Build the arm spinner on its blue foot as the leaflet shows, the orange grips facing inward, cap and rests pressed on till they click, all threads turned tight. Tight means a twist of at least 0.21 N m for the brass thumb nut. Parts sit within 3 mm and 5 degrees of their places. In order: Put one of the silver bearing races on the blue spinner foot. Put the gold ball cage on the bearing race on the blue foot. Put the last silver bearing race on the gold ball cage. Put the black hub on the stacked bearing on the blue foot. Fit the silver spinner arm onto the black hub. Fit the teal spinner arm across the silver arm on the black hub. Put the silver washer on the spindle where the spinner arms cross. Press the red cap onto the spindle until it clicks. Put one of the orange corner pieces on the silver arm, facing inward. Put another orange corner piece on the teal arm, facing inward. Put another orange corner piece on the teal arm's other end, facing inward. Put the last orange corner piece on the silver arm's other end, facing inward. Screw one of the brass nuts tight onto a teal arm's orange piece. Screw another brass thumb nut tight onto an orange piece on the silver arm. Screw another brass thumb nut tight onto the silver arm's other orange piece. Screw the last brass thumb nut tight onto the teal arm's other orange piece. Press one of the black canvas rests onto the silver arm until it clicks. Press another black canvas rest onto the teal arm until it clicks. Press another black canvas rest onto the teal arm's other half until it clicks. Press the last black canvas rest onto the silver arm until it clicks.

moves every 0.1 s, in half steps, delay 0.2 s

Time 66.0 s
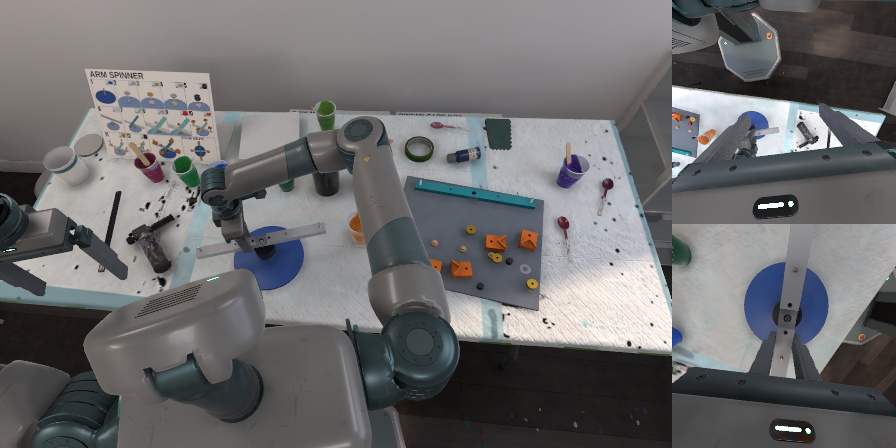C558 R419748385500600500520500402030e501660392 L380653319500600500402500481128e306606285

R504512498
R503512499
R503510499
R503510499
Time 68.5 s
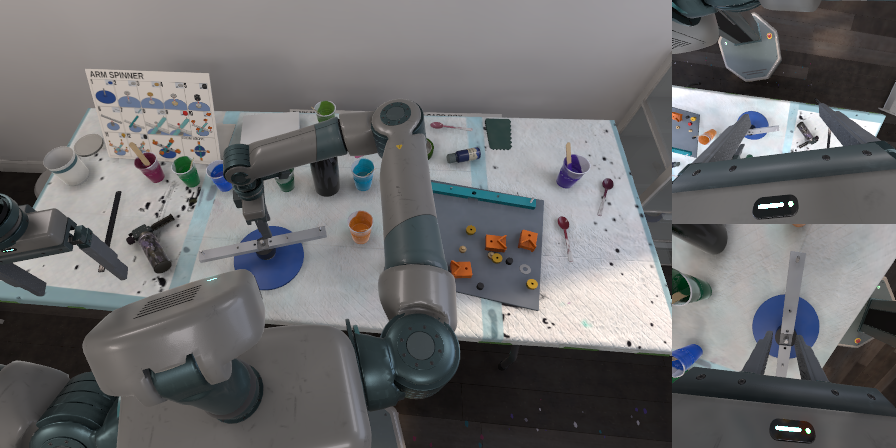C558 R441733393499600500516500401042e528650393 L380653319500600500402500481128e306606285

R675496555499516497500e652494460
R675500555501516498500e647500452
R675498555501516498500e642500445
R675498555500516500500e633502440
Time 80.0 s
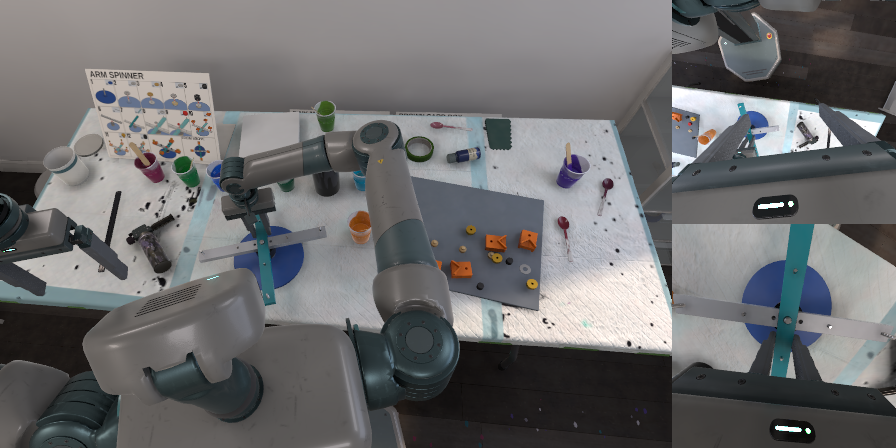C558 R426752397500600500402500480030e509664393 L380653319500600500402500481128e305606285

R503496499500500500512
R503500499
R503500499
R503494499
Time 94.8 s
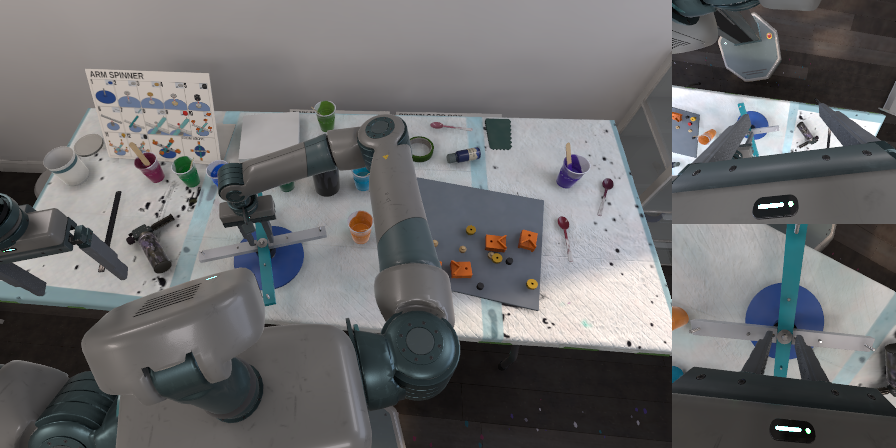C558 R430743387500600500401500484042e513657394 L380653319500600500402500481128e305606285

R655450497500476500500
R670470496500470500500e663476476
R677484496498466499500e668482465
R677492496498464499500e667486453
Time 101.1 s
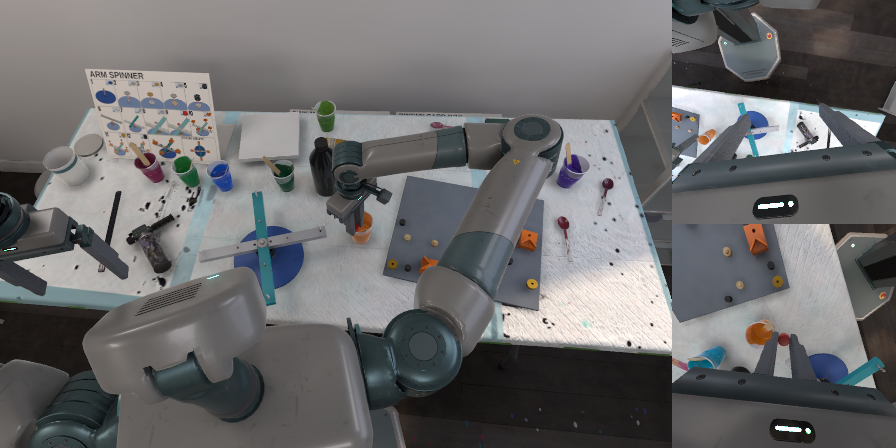C558 R486732387501600500435500424021e566648383 L380653319500600500402500481128e305606285

R322500499
R326504499
R335508500e335512528
R352520498
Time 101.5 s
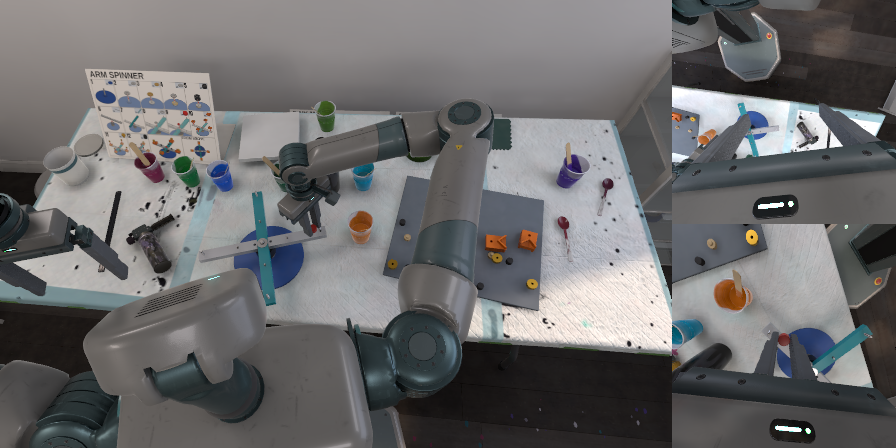C558 R459732387501600499435500424021e538649392 L380653319500600500402500481128e305606285

R373530499
R401540499
R428548499
R458546501
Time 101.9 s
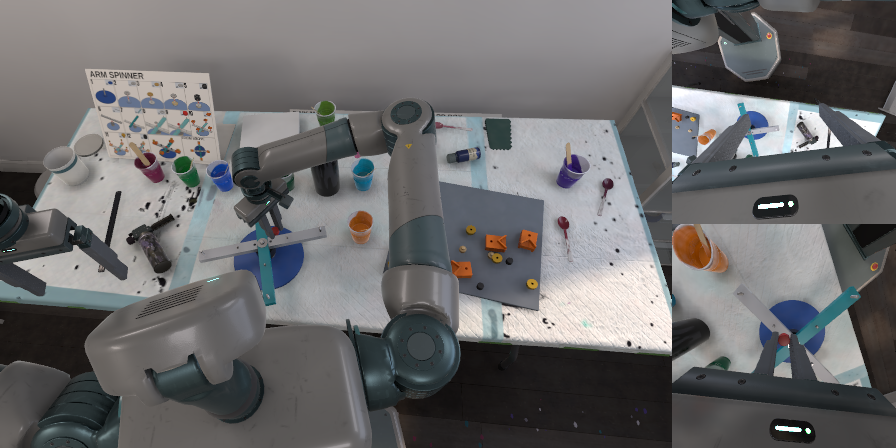C558 R438735387501600499435500424021e521651394 L380653319500600500402500481128e306606284

R479540499
R493526500
hold
R501504498
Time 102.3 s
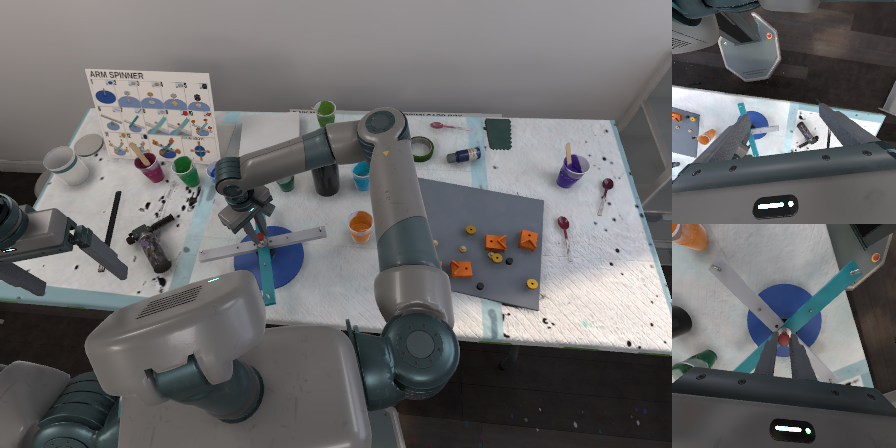C558 R428743387500600500435500424021e511657394 L380653319500600500402500481128e306606285

hold
hold
hold
hold
R504498498
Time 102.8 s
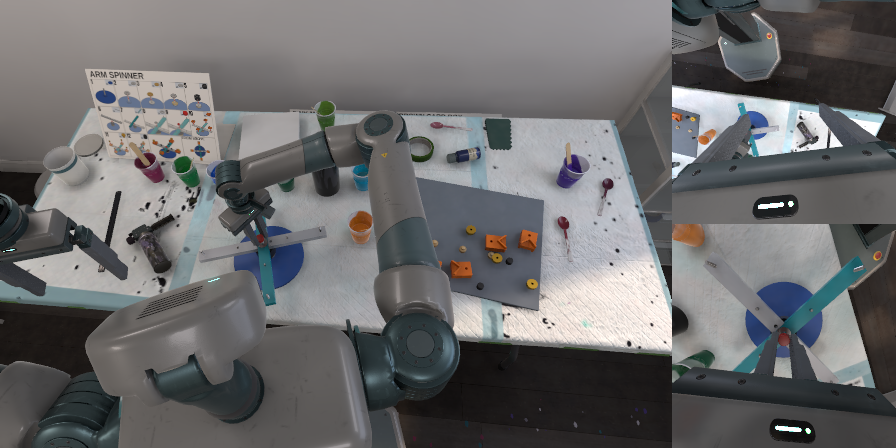C558 R428744387500600500436500424021e511658394 L380653319500600500402500481128e306606285

R505498499
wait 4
R502502497
R502508497
R502514497
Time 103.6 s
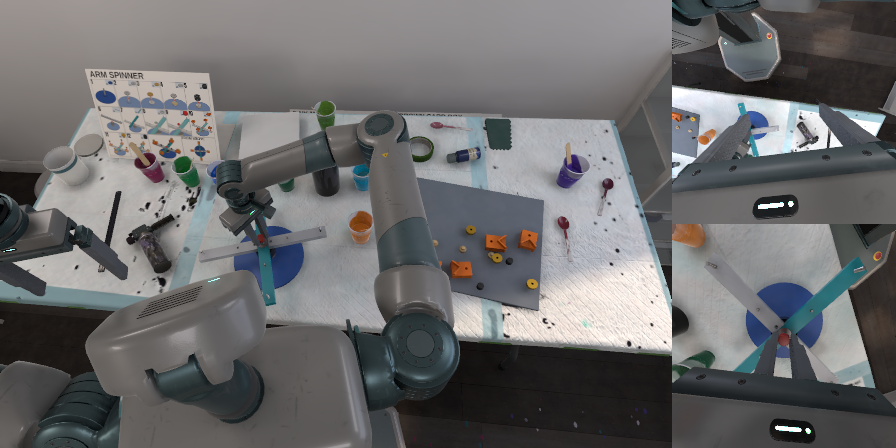C558 R428744387500600500435500424021e511658394 L380653319500600500402500481128e306606285

R501516498
R503516499
R503514499
hold
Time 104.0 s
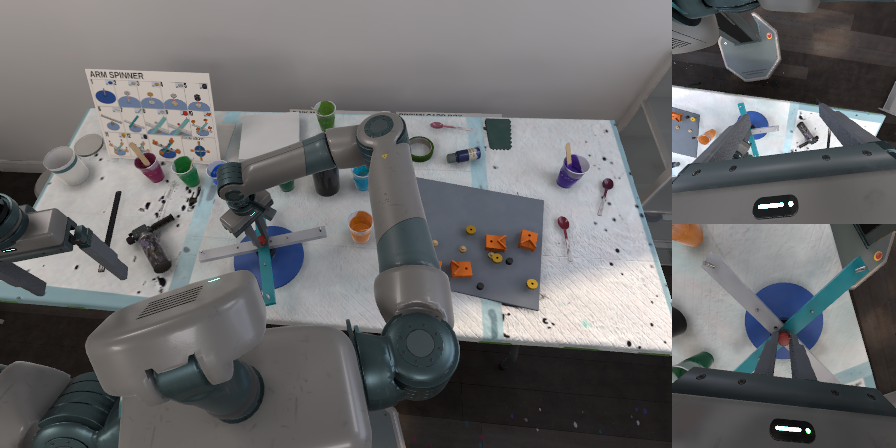C558 R428746387500600500436500424021e511659393 L380653319500600500402500481128e306606285

hold
hold
hold
R501510498
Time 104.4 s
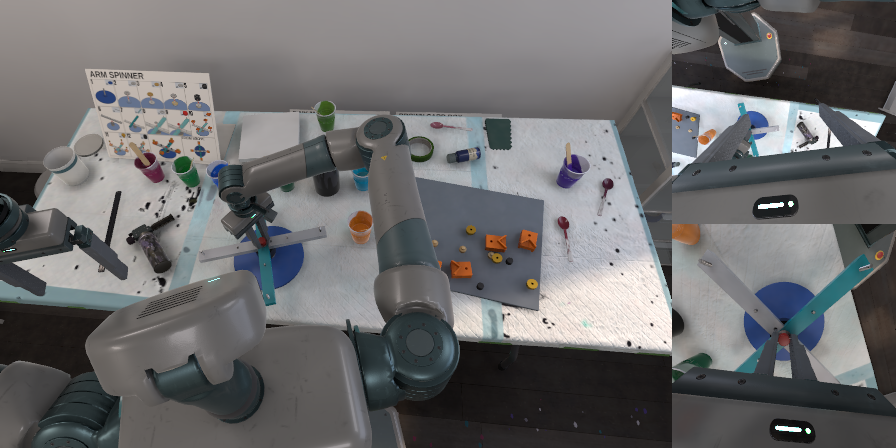C558 R428748387500600500436500424021e511660393 L380653319500600500402500481128e306606285

R501516498
R502516497
hold
R503504499
R503496499
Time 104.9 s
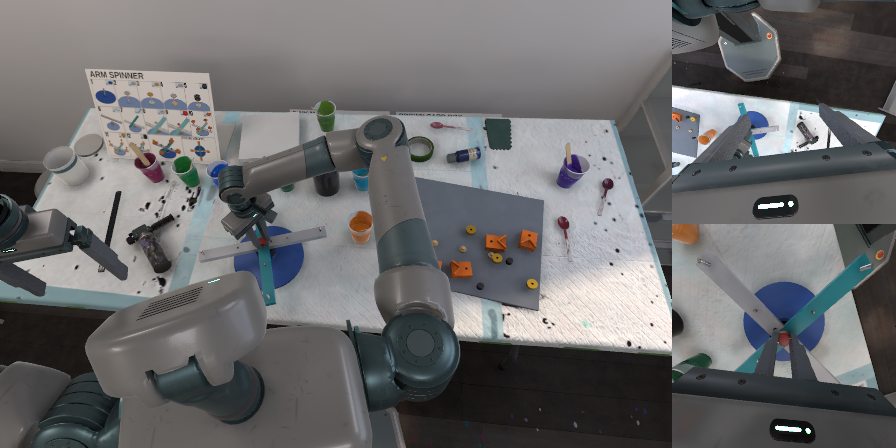C558 R428748387500600500435500424021e511661393 L380653318500600500402500481128e306606285

R504494498
hold
hold
hold
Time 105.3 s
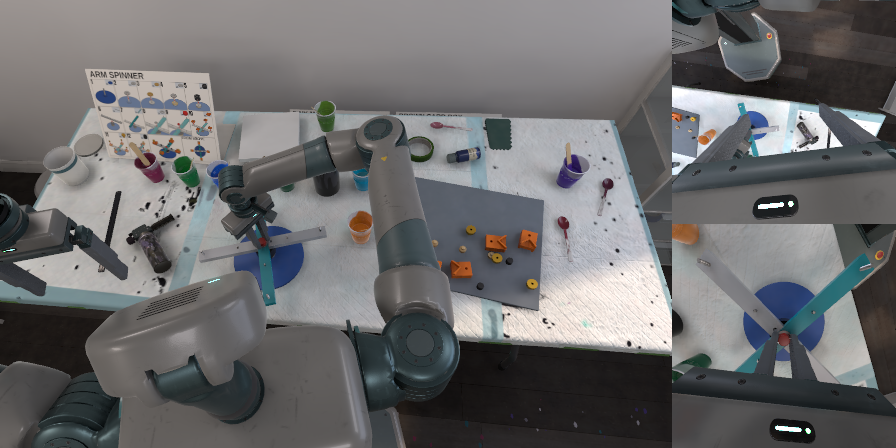C558 R428748387500600500435500424021e511661393 L380654319500600500402500481128e306607285

hold
R503496499500500500513
hold
R503498499
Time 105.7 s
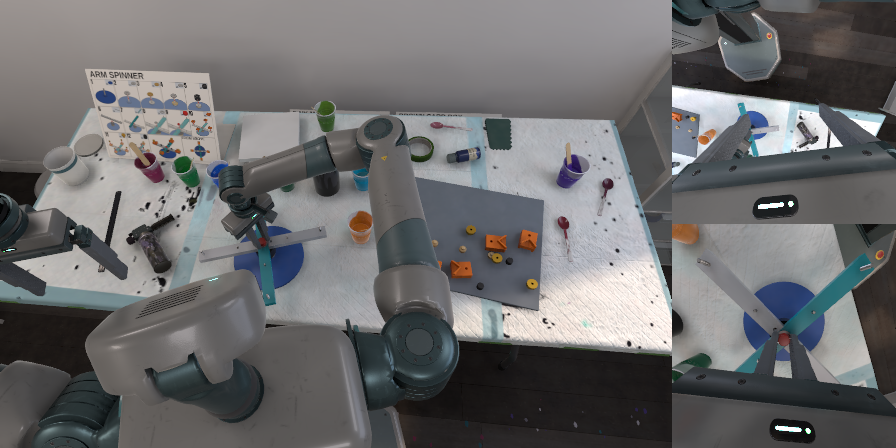C558 R428748387500600500435500424034e511661393 L380653319500600500402500481128e306606285

hold
R501498498
R501486498
R504470498
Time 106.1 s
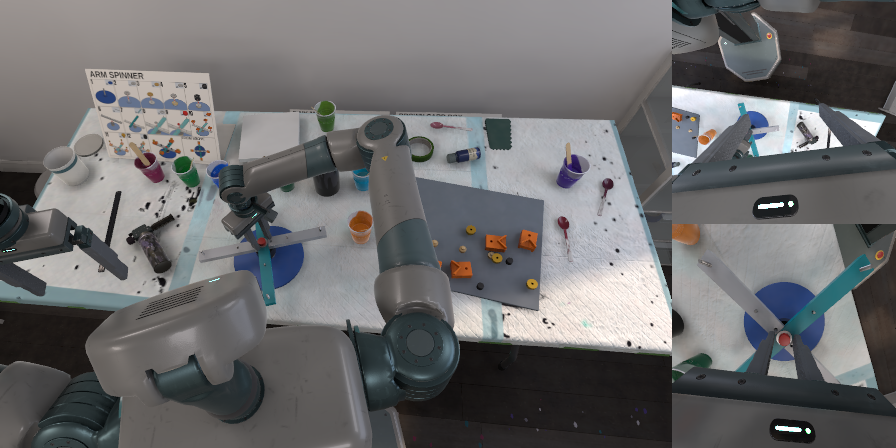C558 R428748387500600500435500424034e511661393 L380653319500600500402500481128e306606285

R516448496
R536430494500500500521
R578424490500496500500e577448504
R620430485500492500500e616448497 Le499500502
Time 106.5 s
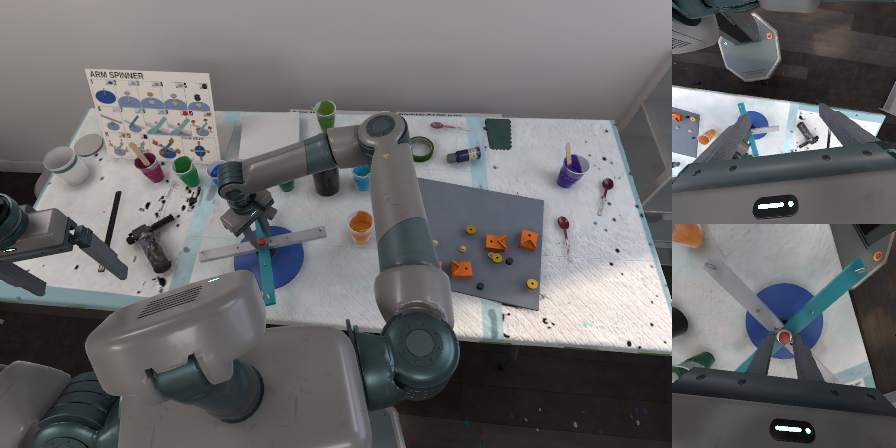C558 R430742387500600500435500424048e513657394 L380653319500600500402500481128e306606285

R656448481500488500500e649458488
R674468478500484500500e665472477
R684484476498482499500
R686494476498480499500
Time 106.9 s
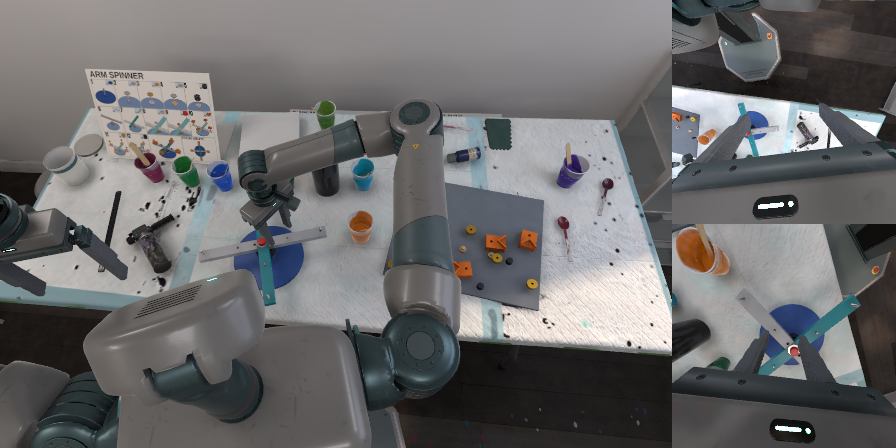C558 R450733385499600501440500420055e534650393 L380653319500600500402500481128e306606285

R686496476498480499500
R686498476498478499500
R686500476499480497500e675496409
R686500476499480497500e675494392
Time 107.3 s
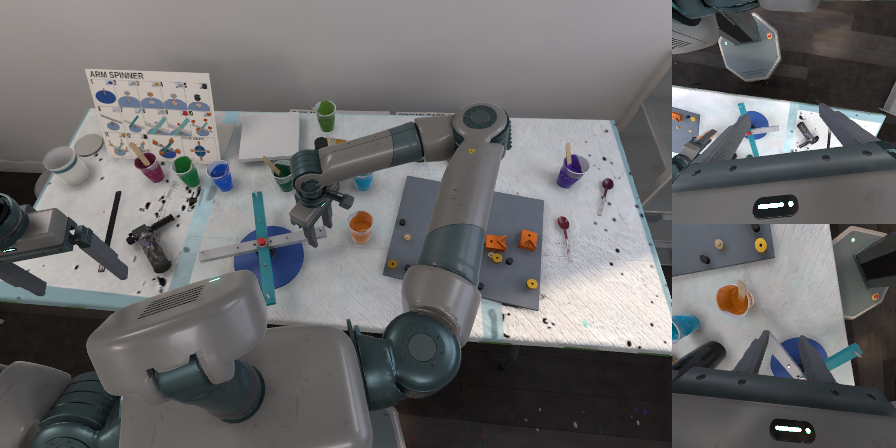C558 R478732382499600500448500414055e562649384 L380653319500600500402500481128e305606284

R685500475499480497500
R685500475498480499500
R685508475498480499500
R682518475500480500500
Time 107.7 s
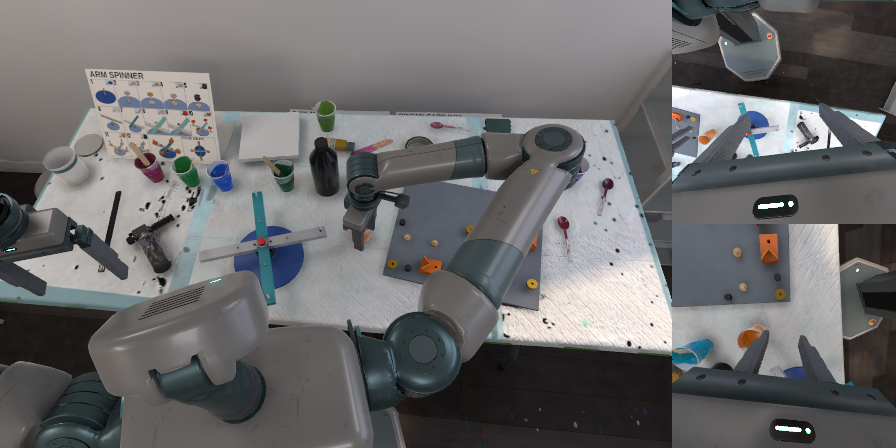C558 R507732379499600500458500409055e590649366 L380653319500600500402500481128e306607284

R669542477501480498500
R652568479501482498500
R620592483499486497500
R589604488499490497500
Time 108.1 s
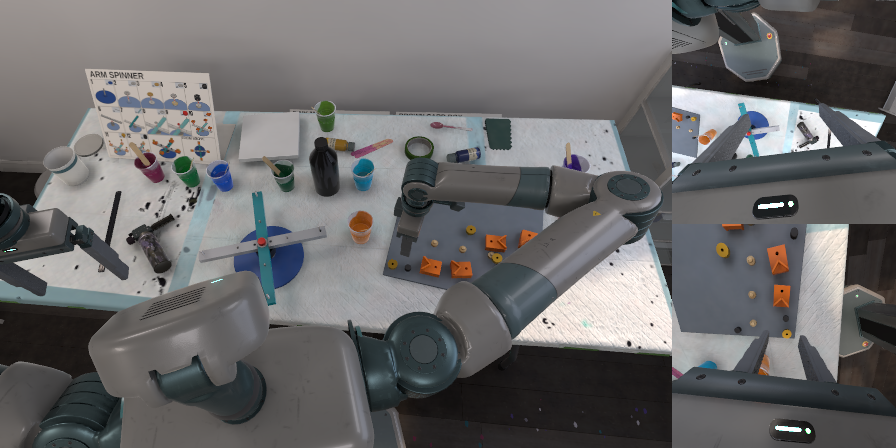C558 R533737376499600500468500405055e610653342 L380653319500600500402500481128e306607284

R553602492e513518478
R531592495501496498500
R514572497
R507552497
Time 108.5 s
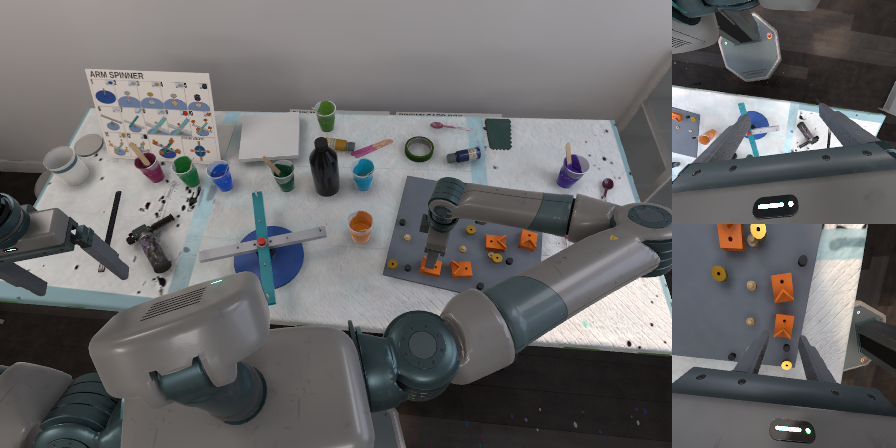C558 R544751375499600499472499404055e614656334 L380653319500600500402500481128e306607284

R502530497
hold
hold
hold
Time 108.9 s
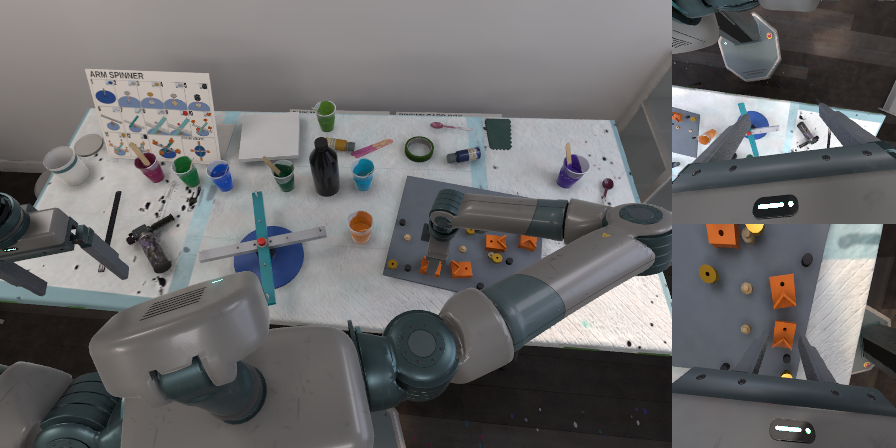C558 R546760374500600500473500404055e613658336 L380653319500600500402500481128e306607285

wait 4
R498498499
hold
hold
R497518498e492500514
R497534498e487502522
R497544498
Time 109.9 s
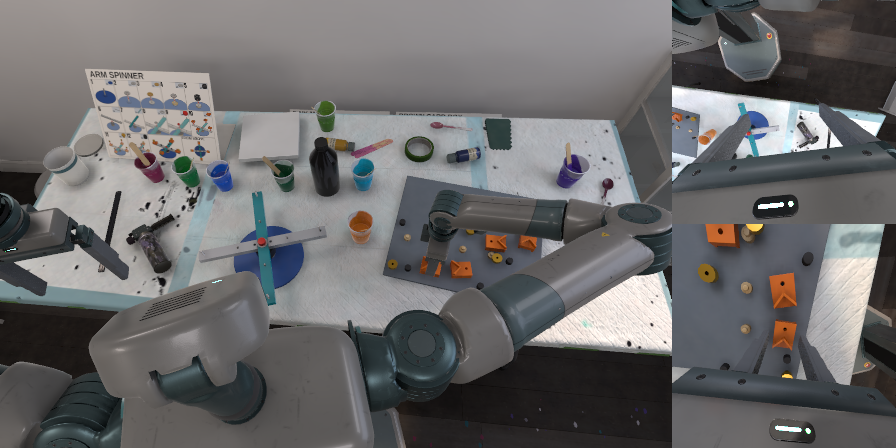C558 R545760375500600500473500404055e613658336 L380653319500600500402500481128e306606285

R498540499
R501526498
hold
R499504497
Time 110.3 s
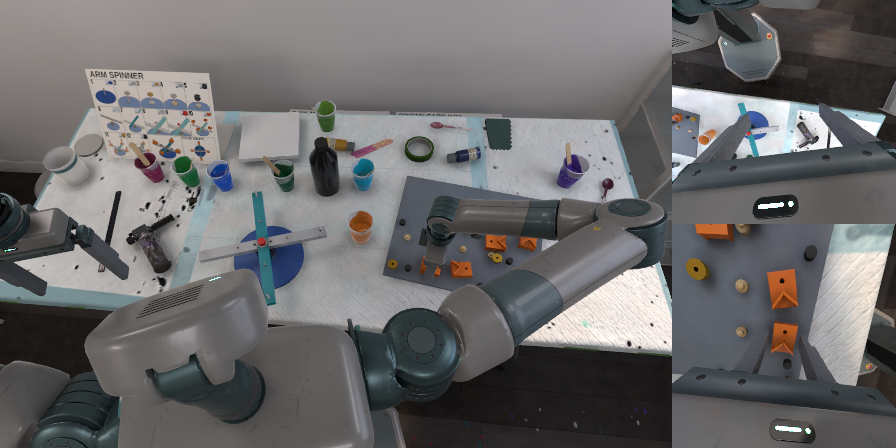C558 R545767375500600500473500404055e611659339 L380653319500600500402500481128e305606285

hold
hold
hold
R501498498
R501498498500502500460
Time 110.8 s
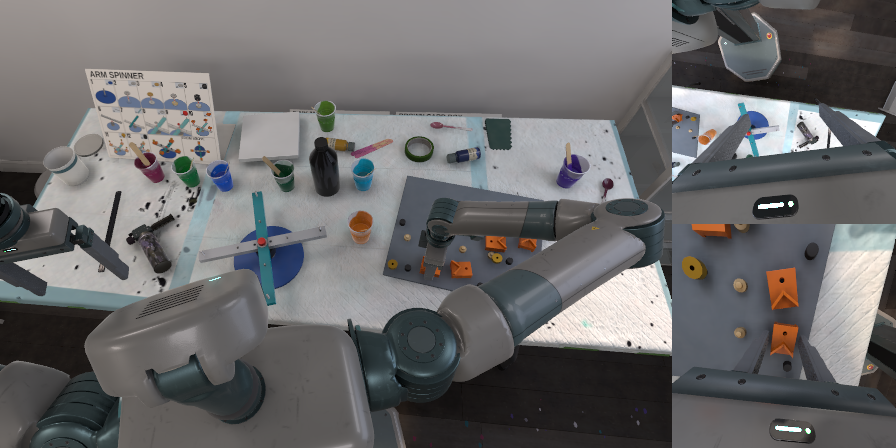C558 R545767375500600500473500404055e611660339 L380653319500600500402500481128e305606285

R501498498500502500460
R501498498500500500460
R501498498
R501496498
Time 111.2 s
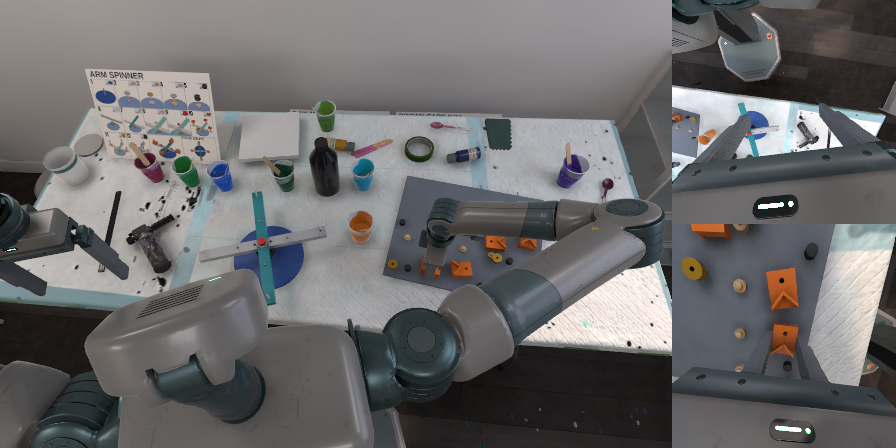C558 R545767375500600500473500404041e611660339 L380653319500600500402500481128e305606285

R501486498
R499470497
R498446499
R494422499
R482388503500496500500
R465366507500490500500
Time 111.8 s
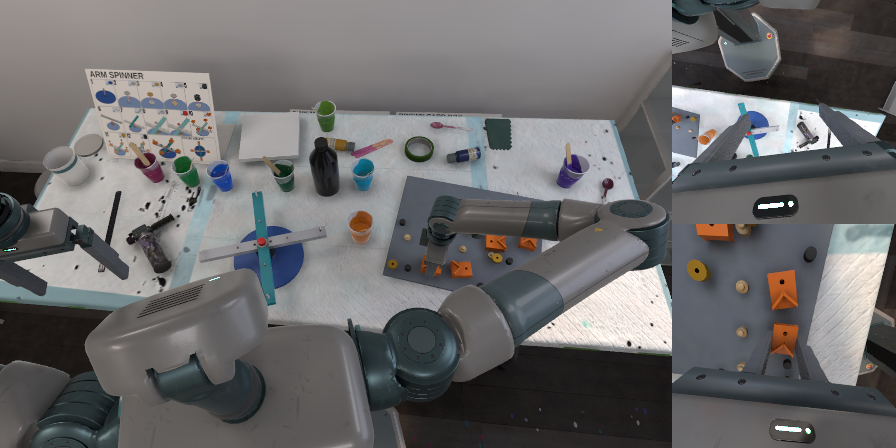C558 R545763374500600500473500404041e612658337 L380653319500600500402500481128e305606285

R433360516500482500500
R402370523500476500500e454456582 Le502500504
R369398532498470499500
R349428538498470499500
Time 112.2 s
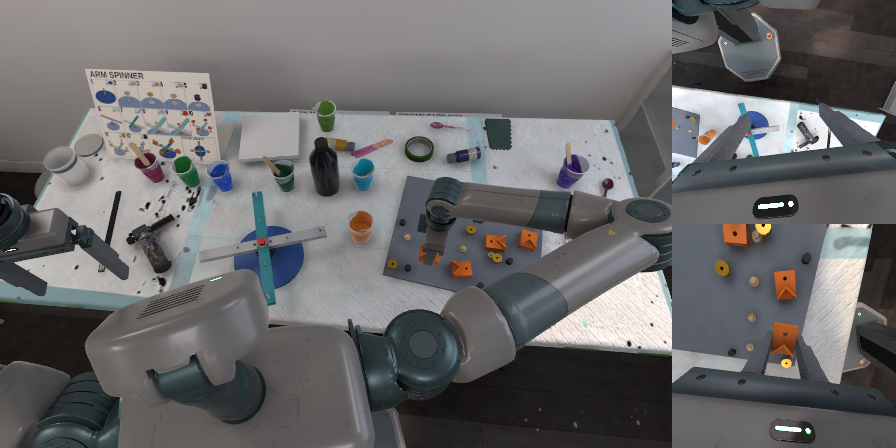C558 R541746376499600500476500403041e613654337 L380653319500600500402500481128e305606285

R336458542500468500500
R329480541500470500500e357480650
R325492540502468501500e350486639
R325496540502470501500e338490627
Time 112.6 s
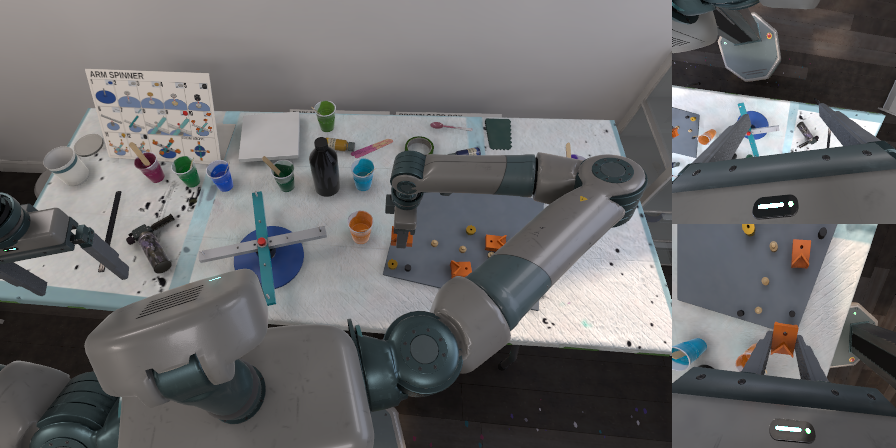C558 R517733382500600500494500400041e594648362 L380653319500600500402500481128e305606285

R327496541502470501500e341494611
R334498541501472503500e343498593
R348504537501476503500
R367512533501482503500
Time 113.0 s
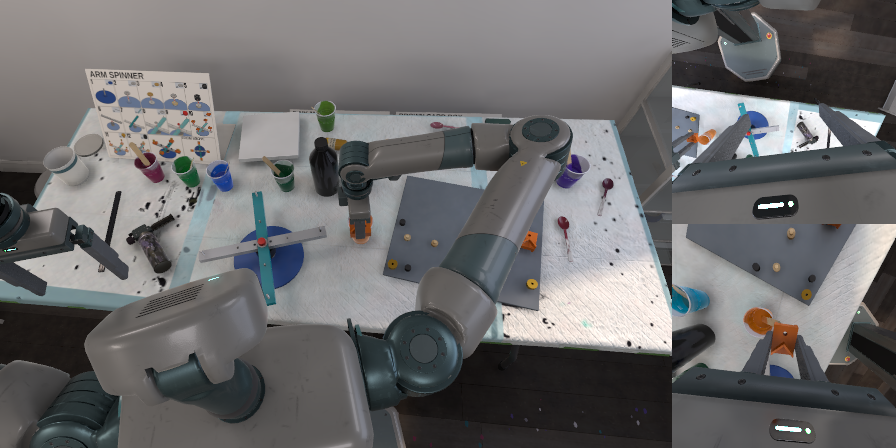C558 R490732389501600500510500401041e569646381 L380653319500600500402500481128e305605285

R395524524502488501500
R424538518
R454542510
R478538506
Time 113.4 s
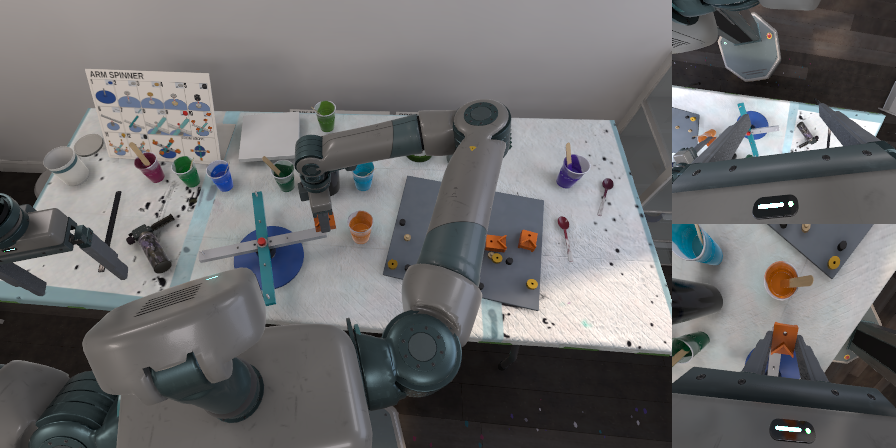C558 R469734394501600499520499402041e550648389 L380653319500600500402500481128e305606285

R493526500
hold
hold
hold
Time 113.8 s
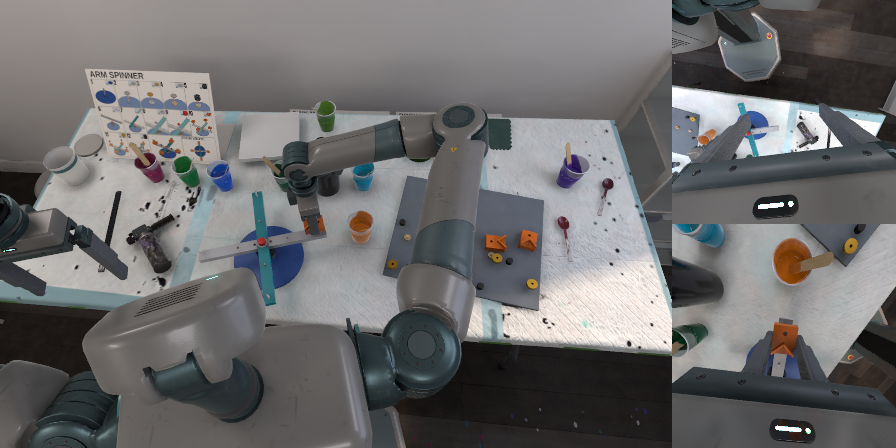C558 R465740395500600500521500402041e547651390 L380653319500600500402500481128e305606284

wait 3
R504498498
R505498499
hold
hold
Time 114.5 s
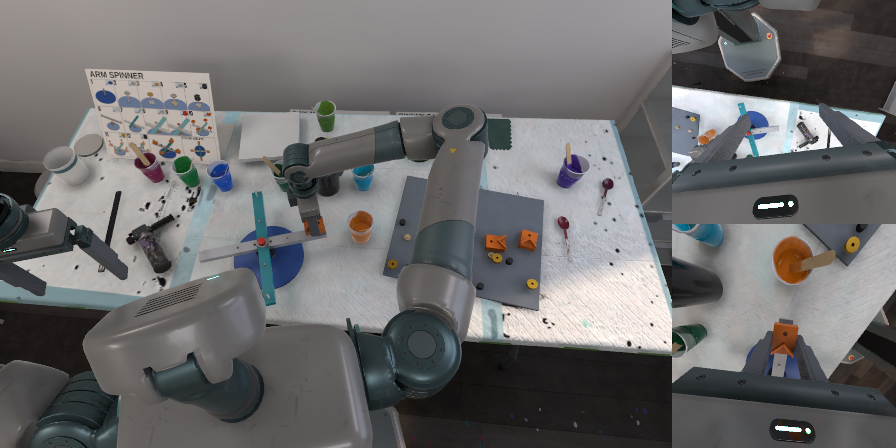C558 R465741395500600500521500402041e547652390 L380653319500600500402500481128e305606284

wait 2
R501500498
R501502498
R499506497
R501510498
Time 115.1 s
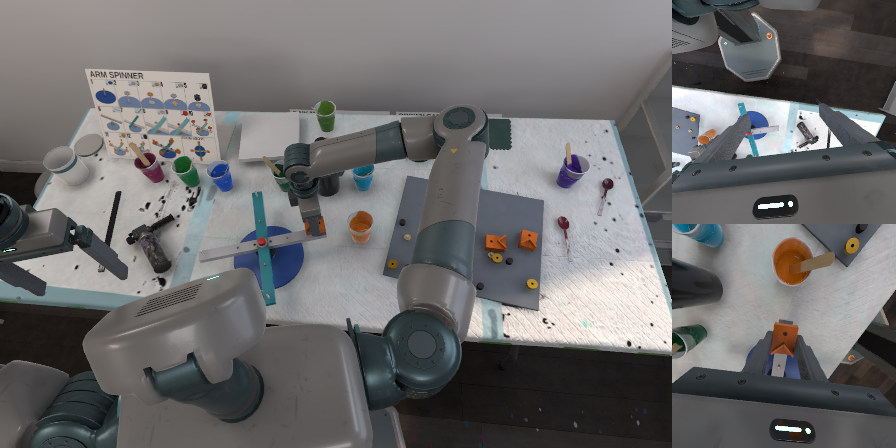C558 R466741395500600500521500402041e548652390 L380653319500600500402500481128e305606284

R501514498
R501514498
R501514498
R501514498
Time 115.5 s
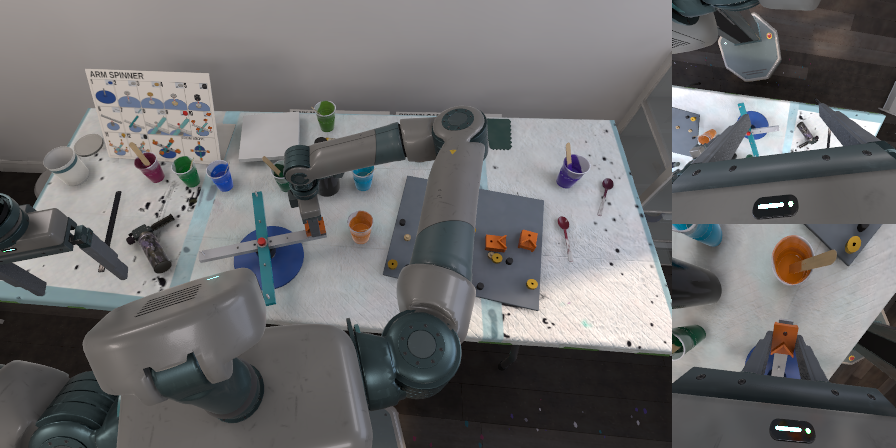C558 R465743395500600500520500402041e547653390 L380653319500600500402500481128e305606284

R501514498
R501514498
R501514498
R501514498
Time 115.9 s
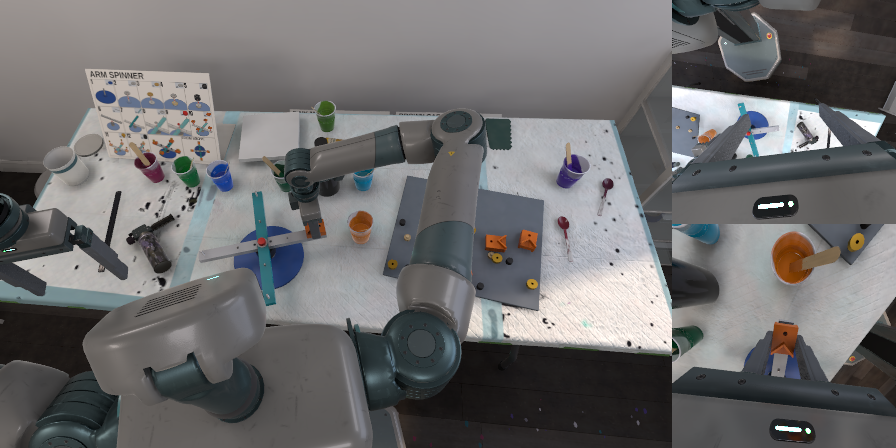C558 R465745395500600500521500402041e547655390 L380653319500600500402500481128e305606284

R502514497
R502510497
R503506499
R503502499
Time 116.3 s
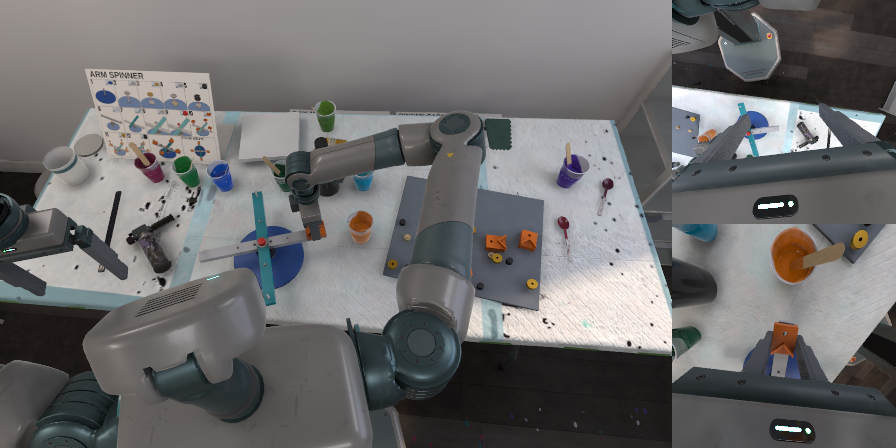C558 R465748395500600500521500402041e547657390 L380653319500600500402500481128e305606284

hold
hold
hold
R501498498500500500513
hold
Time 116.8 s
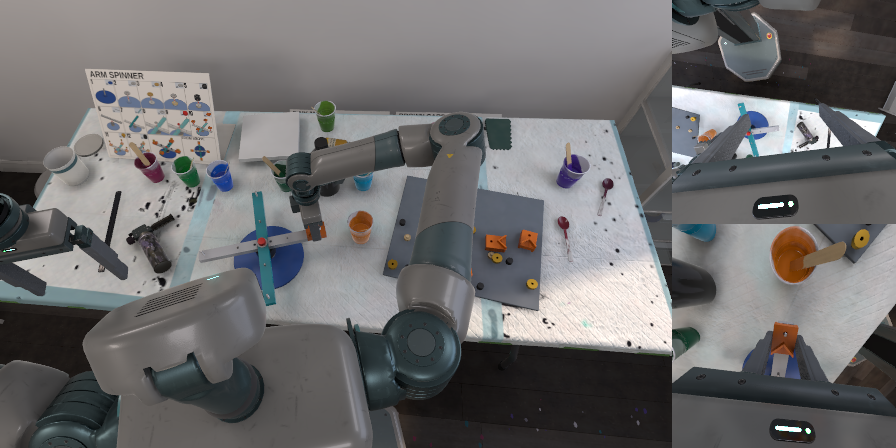C558 R465748395500600500521500402041e547657390 L380653319500600500402500481128e305606284

hold
hold
R501492498e502490501
R501480498e502480501
R504456498
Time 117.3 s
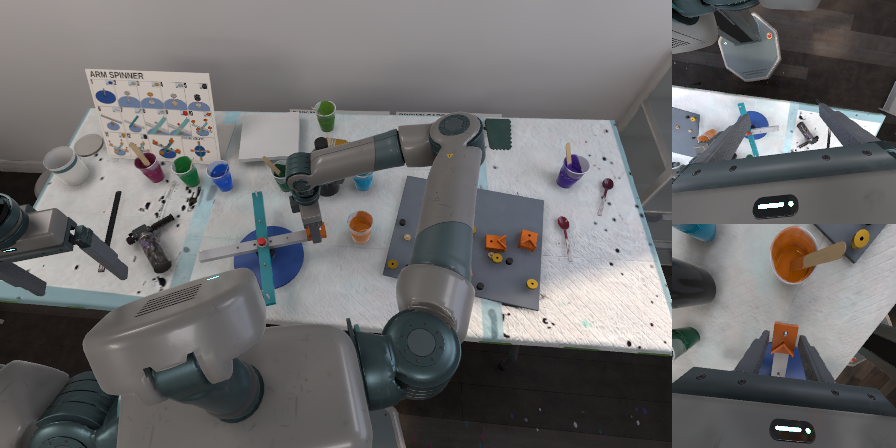C558 R465748395500600500521500402054e547657390 L380653319500600500402500481128e305606284

R510430494
R539416488500502500500
R585420478500504500500
R628438469500506500500
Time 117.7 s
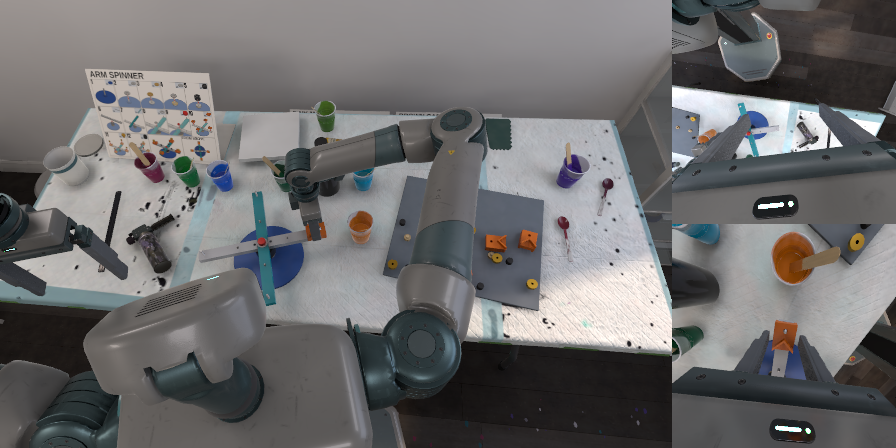C558 R466743395500600500521500402054e547653390 L380653319500600500402500481128e305606284

R660464462500508500500
R676484458499510502500e666490408
R683494455498510499500e667494395
R683498455498512499500
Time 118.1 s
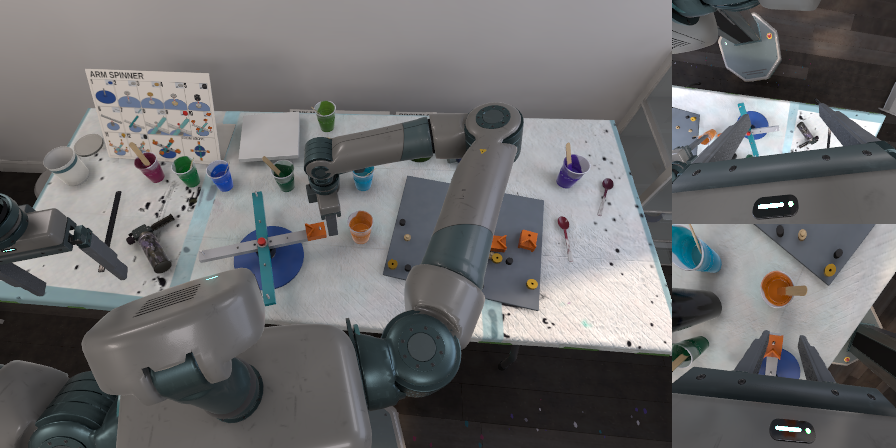C558 R484732391500600501517501402054e571647380 L380653319500600500402500481128e305606284

R682498452498512499500
R684500453498512499500
R684500453498510499500
R683502455499510497500
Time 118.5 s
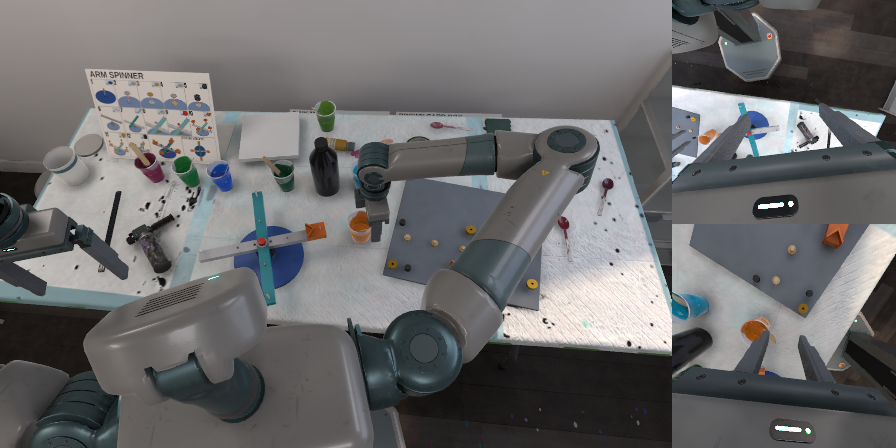C558 R512732384499600500511500401054e596647360 L380653319500600500402500481128e305605285

R681510454501510498500
R674528457501512498500
R664552458500512500500
R640578464498510499500
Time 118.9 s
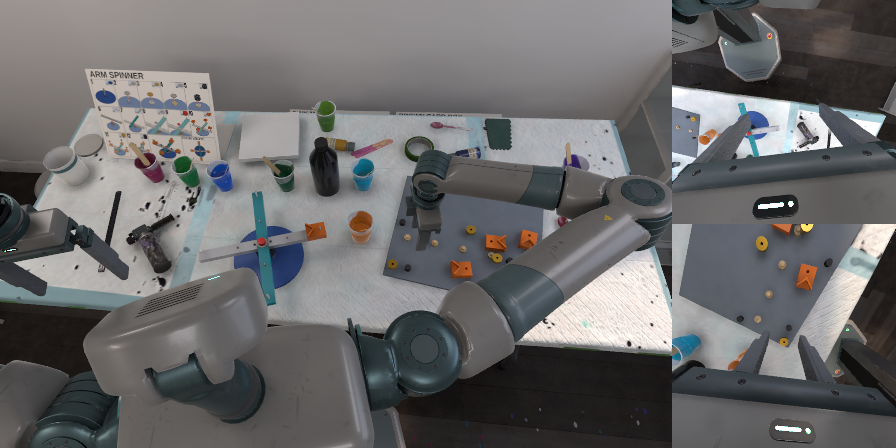C558 R541733378499600500506500400054e615651332 L380653319500600500402500481128e305606285

R607598473499508497500
R571606482
R542600488
R521584492
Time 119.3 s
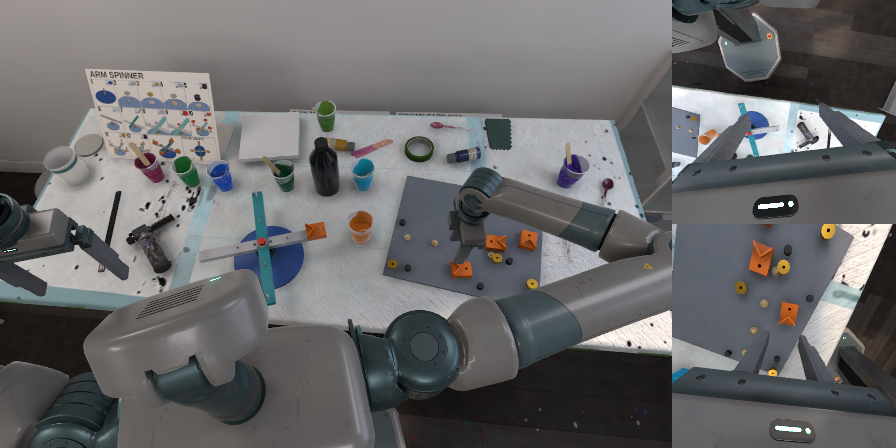C558 R562745373499600500501500400054e621654316 L380653319500600500402500481128e305606285

R510562494
R505542496
hold
hold
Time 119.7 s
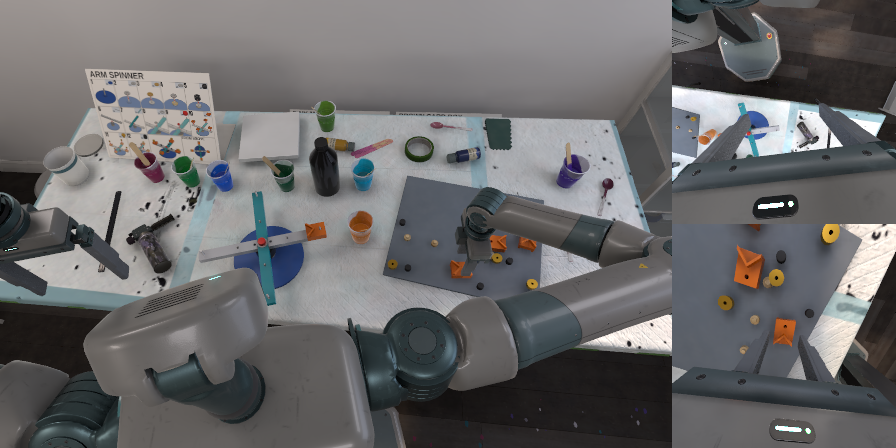C558 R566758372500600499500499400054e620655318 L380653319500600500402500481128e305605285

hold
hold
hold
hold
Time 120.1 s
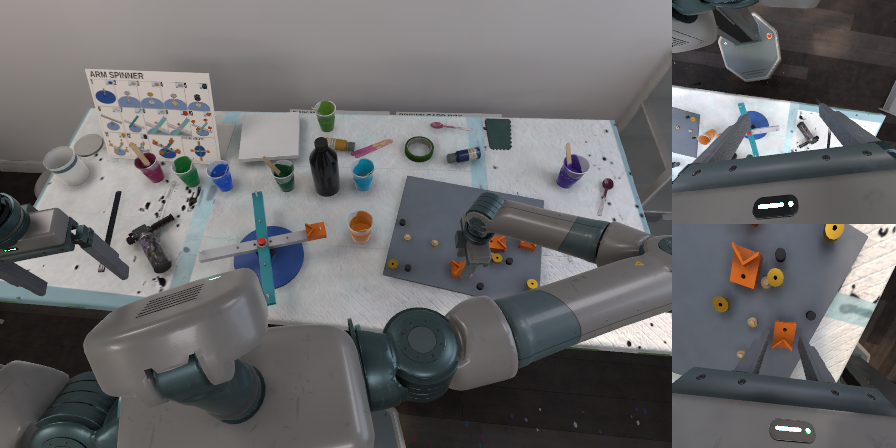C558 R566760372500600500500500400054e620655318 L380653319500600500402500481128e305605285

hold
R497498498
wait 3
R498498499
hold
hold
R501516498
R501532498
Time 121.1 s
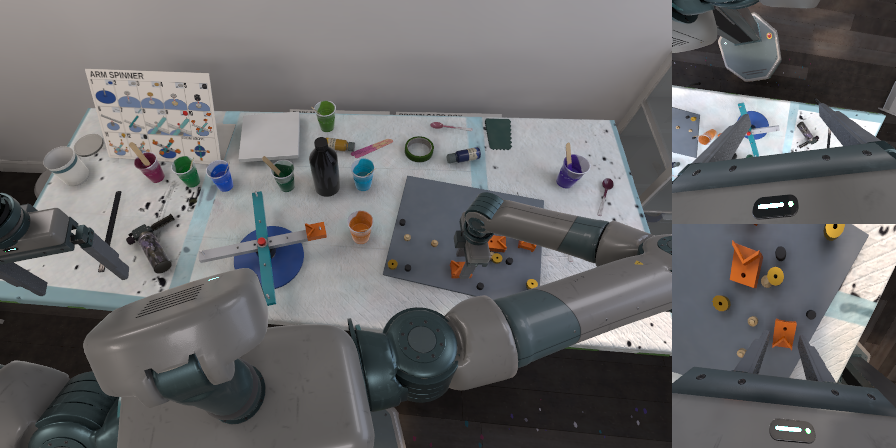C558 R565760372500600500500500400054e620656319 L380653319500600500402500481128e305605285

R501542498
R501538498
R499526497
hold
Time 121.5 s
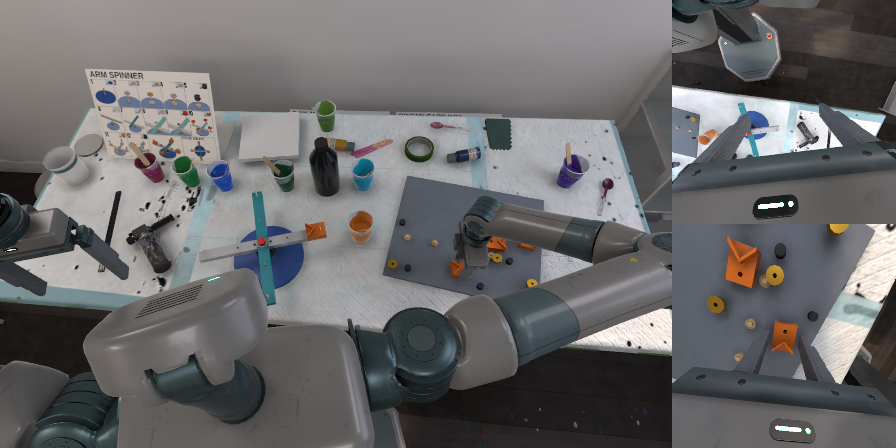C558 R566766372500600500500500400054e619657321 L380653319500600500402500481128e305605285

hold
hold
hold
R498498499500500500460
R498498499500500500460
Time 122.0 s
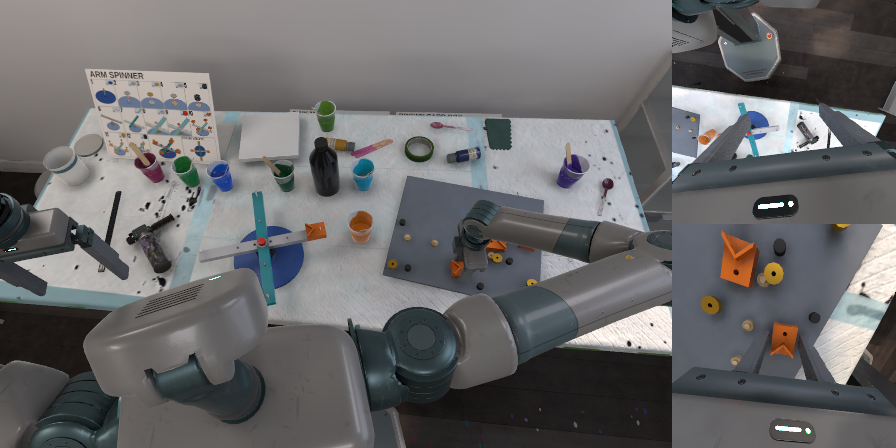C558 R566767372500600500500500400054e619657322 L380653319500600500402500481128e305605285

R498498499500500500460
hold
R500490500
R501478498
R499454497
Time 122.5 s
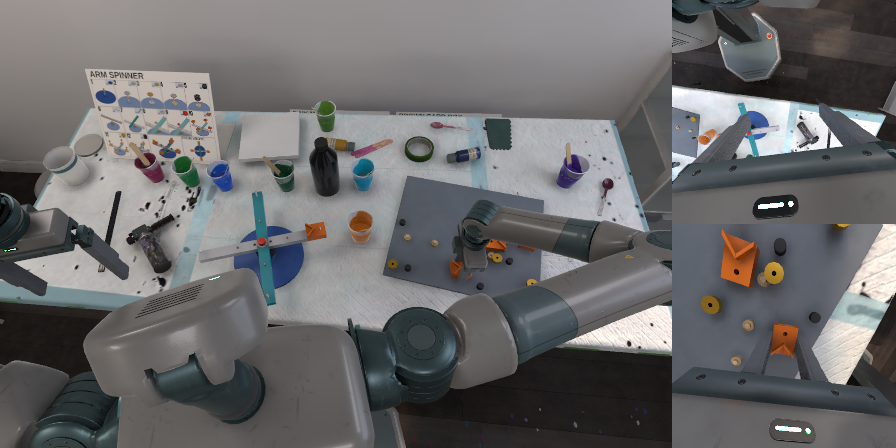C558 R566767372500600500500500400041e619657322 L380653319500600500402500481128e305605285

R497428498
R485398498500506500500
R469368498500512500500
R439356497500524500500
